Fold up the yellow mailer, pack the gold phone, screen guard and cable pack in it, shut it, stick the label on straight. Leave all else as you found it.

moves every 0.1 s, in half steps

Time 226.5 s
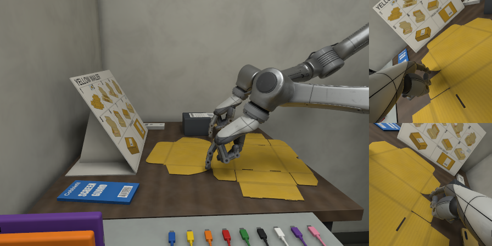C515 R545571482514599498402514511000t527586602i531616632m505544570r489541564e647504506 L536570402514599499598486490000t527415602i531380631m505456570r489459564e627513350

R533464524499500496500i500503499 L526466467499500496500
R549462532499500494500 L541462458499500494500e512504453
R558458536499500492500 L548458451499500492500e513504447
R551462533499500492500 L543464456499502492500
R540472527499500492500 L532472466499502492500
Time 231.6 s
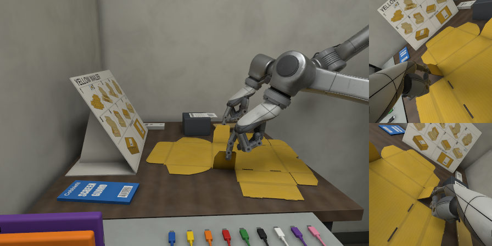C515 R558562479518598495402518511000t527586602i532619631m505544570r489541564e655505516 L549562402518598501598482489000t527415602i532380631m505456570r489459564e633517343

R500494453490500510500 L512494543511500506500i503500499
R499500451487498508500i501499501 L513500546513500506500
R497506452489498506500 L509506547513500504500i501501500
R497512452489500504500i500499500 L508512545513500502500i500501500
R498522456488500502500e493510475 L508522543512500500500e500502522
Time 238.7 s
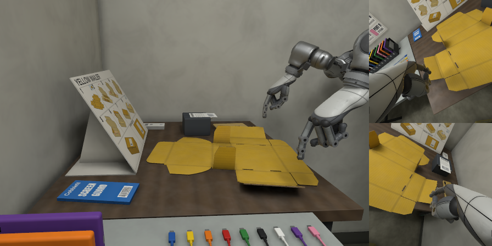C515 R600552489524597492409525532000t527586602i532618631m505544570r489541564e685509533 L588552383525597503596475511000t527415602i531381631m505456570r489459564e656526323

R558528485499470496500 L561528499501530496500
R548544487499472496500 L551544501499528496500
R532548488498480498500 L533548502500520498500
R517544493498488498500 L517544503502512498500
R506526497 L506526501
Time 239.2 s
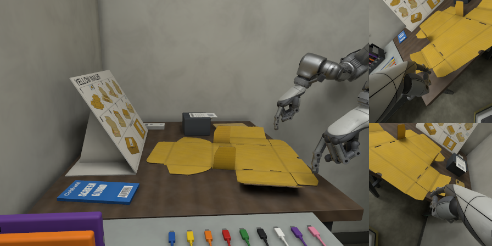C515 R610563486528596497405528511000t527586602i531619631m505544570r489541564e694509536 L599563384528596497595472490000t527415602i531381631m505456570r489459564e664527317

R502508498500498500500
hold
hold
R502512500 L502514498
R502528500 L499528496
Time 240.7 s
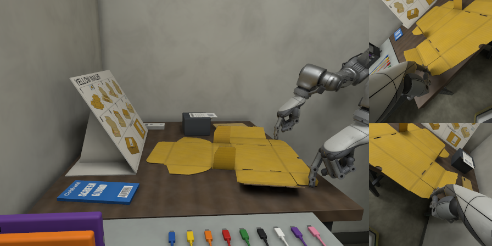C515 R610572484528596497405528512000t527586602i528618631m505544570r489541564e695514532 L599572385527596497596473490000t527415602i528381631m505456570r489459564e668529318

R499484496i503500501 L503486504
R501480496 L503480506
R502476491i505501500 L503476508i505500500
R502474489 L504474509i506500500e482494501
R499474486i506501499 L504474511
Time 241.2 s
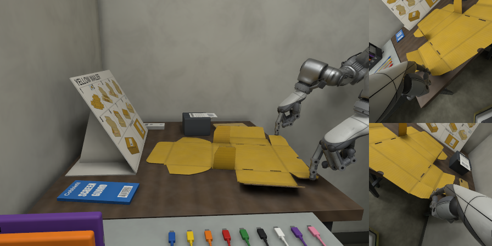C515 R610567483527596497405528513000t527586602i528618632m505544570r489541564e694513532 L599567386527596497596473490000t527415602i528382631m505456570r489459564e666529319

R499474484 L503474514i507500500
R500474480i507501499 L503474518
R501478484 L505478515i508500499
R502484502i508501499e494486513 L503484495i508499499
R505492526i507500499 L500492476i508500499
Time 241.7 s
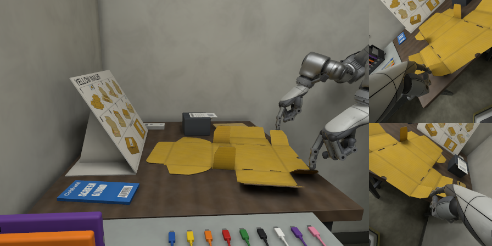C515 R610562482527596497405527512000t527586602i534619631m505544570r489541564e692512533 L599562387527596497596473490000t527415602i535381631m505456570r489459564e664528320

R505510536 L497510464i504500500
R507530535i498500501 L497530464i497500500
R506542519i496500501 L500544480i495500500
R504544501i496499501 L501544496i495500500
R499530484i497499500 L503528514
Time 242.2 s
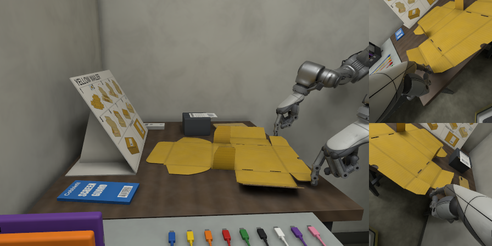C515 R611571487528596496405528511000t527586602i532618631m505544570r489541564e696511535 L599571382528596497595472489000t527415602i532382631m505456570r489459564e667528315

R497508472 L504508524
R497486472 L505488526
R500474476500500502500 L506476523
R501472473501500504500i502501500 L506472523501502504500i502500500
R501472471501498508500 L509472527501502508500
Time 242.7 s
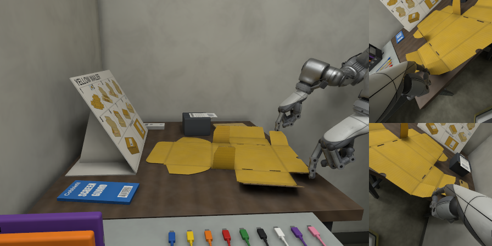C515 R610566481525597497404525513000t527586602i528619631m505544570r489541564e694514531 L599567388525597497596475490000t527415602i527382631m505456570r489459564e666529320

R502476467499498508500 L510474533501502508500
R502480465499498508500i504500500 L508478535503502508500
R501484461496498509500i505499500 L509482537507502507500i505500500
R500488457492498510500 L509486539512502508500
R500494453490498510500i503499500 L510494541512502508500i504500500e506506513
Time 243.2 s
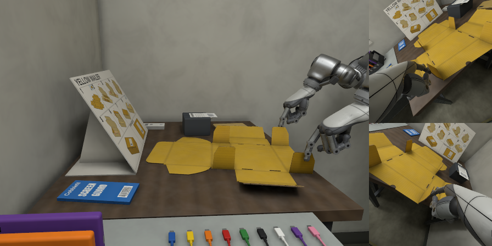C515 R609562471516598493402517511000t527586602i533619631m505544570r489541564e695517528 L601562399517598503598483488000t527415602i532381631m505456570r489459564e667531325

R499500451489500508500i502499500 L510500545513500506500e507506517
R497506452489500506500i501499500 L511506547513500504500i501500501e508508523
R497512452489500504500 L508514545513500502500
R498524456488500502500i500500501e498516478 L508522541512500500500i500500501
R497532460488498502500i499500500 L507532537512500498500i499501500
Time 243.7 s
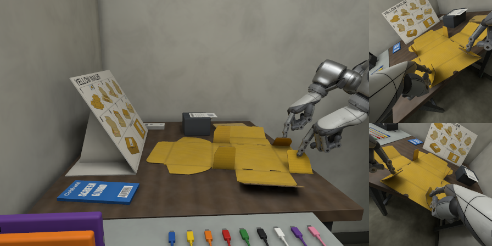C515 R608566458512598483401514510000t527586602i533618631m505544570r489541564e696522521 L603566411516598514598486487000t527415602i533381632m505456570r489459564e670533330

R497540470488500502500i499500500 L505542530514500497500i499503501
R498544478488500502500 L506546519514500499500i499503501
R502532487492500501500 L503532508i499500500
R503516495 L502516502i499500499
hold
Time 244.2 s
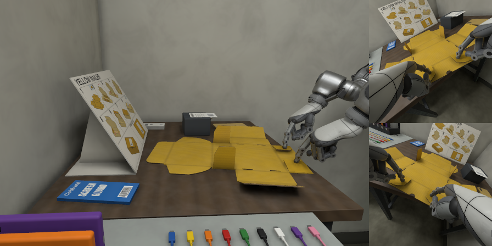C515 R608573454510597476401512509000t527586602i532620630m505544570r489541564e698525517 L603573415515597521598488486000t527415602i531382632m505456570r489459564e674535332

Ri500499501 Li500498499
Ri499498501 Li499500500
Li500499500
hold
R502504500 L499504496
R501488508 L498488488
R501468518 L496468478
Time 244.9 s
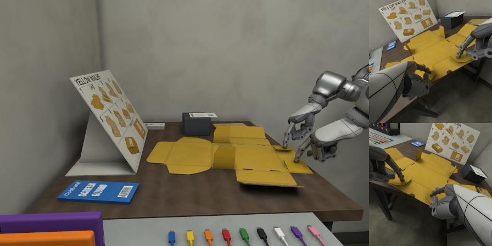C515 R608573455510597476401512509000t527586602i531619631m505544570r489541564e699525518 L603573415515597521598488486000t527415602i531381631m505456570r489459564e674535331

R498442525 L493442475e474488480
R495424527 L487426474
R483420519 L477420484i500501500
R470426512e449472522 L469424496
R466440502 L467440506
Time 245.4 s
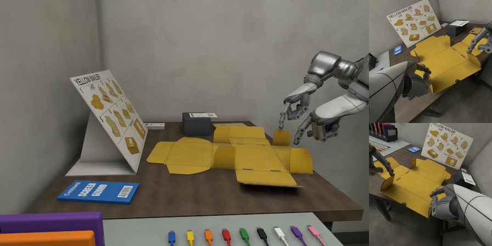C515 R604555460511597476401513509000t527586602i531618631m505544570r489541564e692518525 L598555410516597521598487486000t527415602i531382631m505456570r489459564e665532329

R469454498i500501500 L471456509
R483474497 L485474505
hold
hold
hold
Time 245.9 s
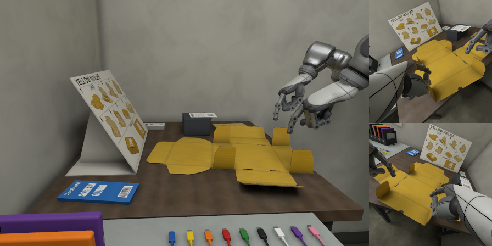C515 R599549460511596476401514509000t527586602i531619631m505544570r489541564e686516525 L594549412516597520598486486000t527415602i531382631m505456570r489459564e660530332

hold
R500500498
R500500498 L500500498
R500500498 L500500498
L500500500
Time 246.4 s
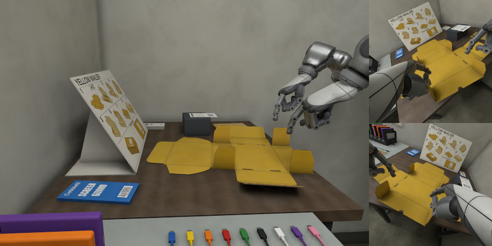C515 R599549460512596476401514509000t527586602i531619631m505544570r489541564e686516525 L593549411516597520598486486000t527415602i531382631m505456570r489459564e660530332

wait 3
Rt499498502i500499500
Rt496485515i498498501m500498511
Rt489453533i497496503m500510542r500501502
Rt485425531i495494503m501545561r500501505
Rt487428517m501568551
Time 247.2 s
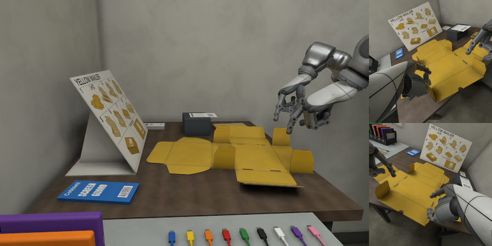C515 R599549460511596476401514509023t518545633i528615634m505552612r489541566e686516525 L593549412516597520598486486000t527415602i531382631m505456570r489459564e659530332

Rt491446500m501559523r500501505
Rt496472496m501531503r500502504
Rm501511499
hold
Rm500501500
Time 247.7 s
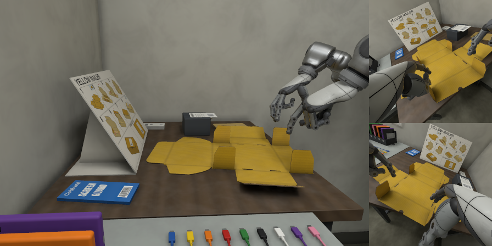C515 R599549460511596476401514509104t509490633i526612635m507613635r489543572e686516525 L593549412516597520598486486000t527415602i531382631m505456570r489459564e659530332

Lt500502502m501501500
Lt496514516i498501502m500504510
Lt489548533i496505504m500491541r500499502
Lt485577531i495508504m500455562r500499505
Lt486576515i496505502m502431553
L502498498t492548501m501441525r500499505
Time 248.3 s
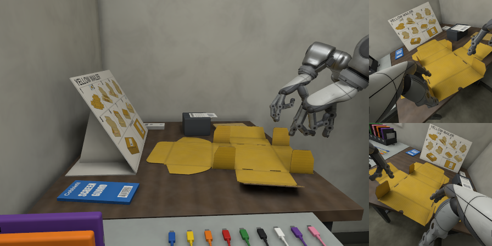C515 R599549460511596476401514509104t509490633i526612635m507612635r489543572e686516525 L593549412516597520598486486065t512485637i526388635m506420632r489459568e659530332

Lt496525496r500498504
Lm500489499
Lt499506498r500499501
R492500491500498502500 L502500500507504503500t500497500i500506501m500503500
R474504480505494503500 L504504497518510511500t501492501i500509501m500509500
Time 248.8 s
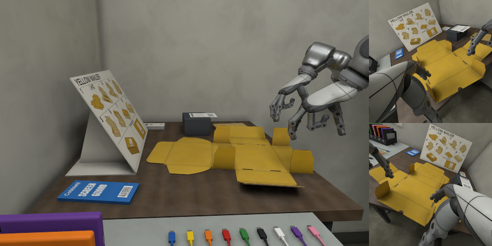C515 R598549459511597476401513508104t509490633i526612635m507612635r489543572e685517524 L593549412516596522598487484104t509509633i525389635m507388635r489457571e660530331

R455510468509492506500 L505506495527512515500t502489500i500511500m500512500
R439512454512490510500 L505506495530514517500t502489500i500510500m500511500
R429514448512488510500 L505508495530514517500t502490500i500510500m500511500
R425516447512486510500 L506508497530514517500t502490500i500511500m500511500
R423516447512486512500 L506508497532514517500t500499500i500499500m501500500
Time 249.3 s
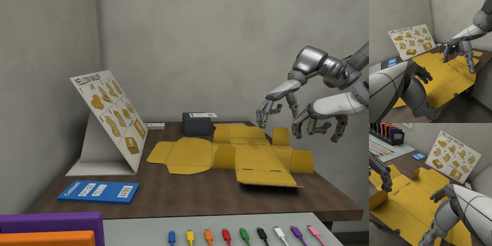C515 R583553449507599486400507500104t509490633i526612635m507612635r489543572e669517513 L593551412507591541596505472072t511494634i525405636m506405635r489457571e673531320

R425516447513486514500 L506510499531514515500t501489500i500504500m500504500r500500499
R430526450512486512500e440488448 L504510499531514515500t500499500i500501500m500502500r501500500
R434540453512488510500e449490446 L504512497532514517500t501496500m500505500r500500501
R449550465508492511500e466498449 L502512500532514517500i500504500m500503500r500500501
R469558477505494507500 L502514500531514515500t501485499i500506500m500506499r500500498
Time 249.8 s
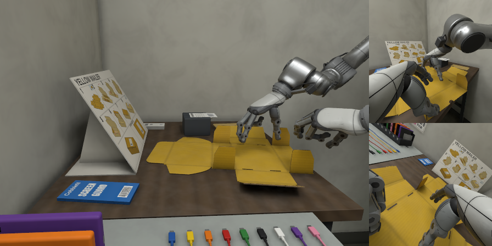C515 R562563436499600499401499487104t509490633i526612635m507612635r489543572e655514499 L594554413502575566588530463060t512487634i525410636m507411635r489457572e679528309

R484554491 L502516502531514513500t500499500i501500500m500501500r500500499
R495546497 L500518502531514513500t500499500i500501500m500501500
R502536500 L496522503530514511500t499507500m500498500r500500501
R502526502 L492528503530514509500i500501500m500499500
R502522502 L488532502527514505500
